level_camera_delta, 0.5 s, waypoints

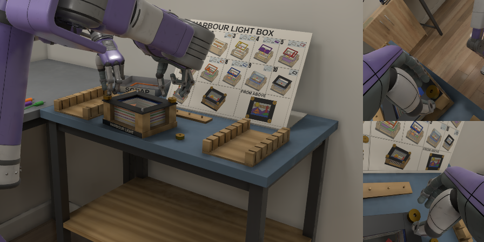R -13 396 1356, 0 100 0, 98 0 21, 34, tips 15 22 124, 24 71 125, 6 71 125, -10 40 66. L -201 396 1378, 1 100 1, -55 0 84, 34, tips 16 -23 124, 24 -72 125, 6 -71 125, -10 -40 66. Base. Camera 503, 1 34 94, 100 -2 0

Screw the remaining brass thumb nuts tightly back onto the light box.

R518522426499448500501t500500500i500501500m500500500r500500500 L466486578500440500501t500500501i500500500m499499500r500500500
